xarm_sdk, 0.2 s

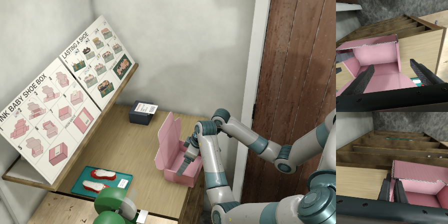R 684 -228 914, 40 8 -91, -20 98 0, 9. L 657 -52 1000, 37 3 -93, -19 98 -5, 110. Base. Camera 103 865 2159, 44 -64 -63, -84 -54 -4
right.set_servo_cartesian([684.3, -227.8, 913.6, -179.9, 23.9, -168.4])
right.set_gripper_position(61)
left.set_servo_cartesian([657.5, -52.3, 999.5, -177.1, 21.9, -168.1])
left.set_gripper_position(728)
base.move(0.0, 0.0, 0.0)

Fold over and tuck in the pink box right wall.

right.set_servo_cartesian([685.0, -228.0, 913.1, -180.0, 23.9, -168.4])
right.set_gripper_position(55)
left.set_servo_cartesian([695.9, -109.4, 1000.5, -170.6, 16.4, -168.0])
base.move(0.2, 0.1, 0.0)
